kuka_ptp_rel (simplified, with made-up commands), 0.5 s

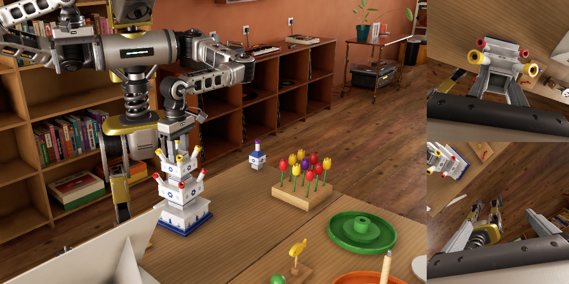R joints 129 59 -81 131 -45 106 -99, 240 -200 1237, 0 0 -100, 0 -100 0, 110. L joints 82 18 -86 86 82 -91 101, 463 40 990, 0 1 -100, 55 -83 -1, 42. Torso joints 487. Base. Camera 1525 -210 1505, -87 29 -40, 33 94 -3

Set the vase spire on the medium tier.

R: PTP_REL {A1 -0.03, A2 0.02, A3 -0.02, A4 -0.02, A5 -0.04, A6 0.01, A7 -0.05}
L: PTP_REL {A1 0.12, A2 -0.09, A3 0.20, A4 -0.15, A5 0.15, A6 -0.25, A7 -0.06}
L: GRIP(55.7)
